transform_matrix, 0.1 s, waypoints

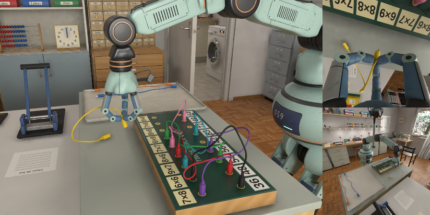R 685 55 113, 1 -1 -100, 27 96 0, 9, tips 0 -14 132, 9 6 130, -11 7 132. Base. Camera 768 777 436, -24 -90 -37, -96 26 0
matrix: -0.964 0.267 0.011 0.685 0.267 0.964 -0.007 0.055 -0.012 -0.004 -1.000 0.113; gripper: 0.009; thumb: 0.000 -0.014 0.132; index: 0.009 0.006 0.130; middle: -0.011 0.007 0.132
base: 0.000 0.000 0.000

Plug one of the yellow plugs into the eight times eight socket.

matrix: -0.964 0.267 0.010 0.666 0.267 0.964 -0.007 0.048 -0.012 -0.004 -1.000 0.122; gripper: 0.000; thumb: 0.000 -0.010 0.128; index: 0.004 0.003 0.126; middle: -0.006 0.005 0.129
